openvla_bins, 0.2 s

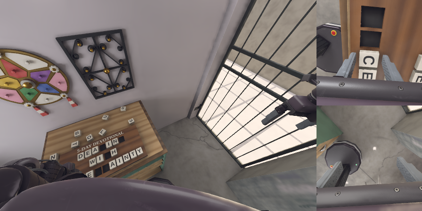R 467 68 395, 0 65 76, 99 12 -10, 110. L -412 384 546, 0 64 77, -44 -69 58, 52. Base. Camera 725, 0 -65 -76

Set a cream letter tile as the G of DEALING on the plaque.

128 128 128 128 128 128 255 111 127 111 128 103 98 120 128 128 128
